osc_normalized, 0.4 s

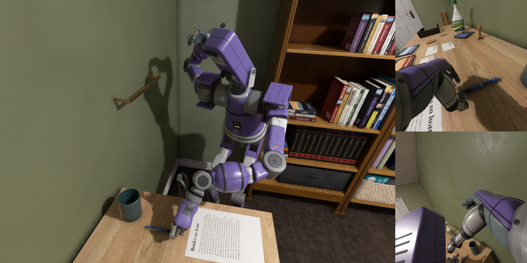R 172 -176 619, 74 58 -34, 67 -65 37, 96, tips 15 -12 123, 21 106 124, 4 106 125, -13 107 122. L 686 5 23, 15 -34 -93, -94 -33 -3, 16, tips 17 -26 106, 17 -69 108, 6 -44 75, -10 -40 66. Camera 1082 309 752, -76 -41 -51, -50 87 4

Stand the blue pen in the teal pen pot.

[0.000, 0.000, 0.000, 0.000, 0.000, 0.000, -1.00, 0.000, 0.000, 0.000, 0.000, 0.000, 0.000, 0.000, 0.000, 0.000, 0.000, 0.000, 0.000, -0.008, 0.006, -0.009, 0.000, 0.000, 0.000, 0.68, 0.000, 0.000, 0.000, 0.000, 0.000, 0.000, 0.000, 0.000, 0.000, 0.000, 0.000, 0.000]
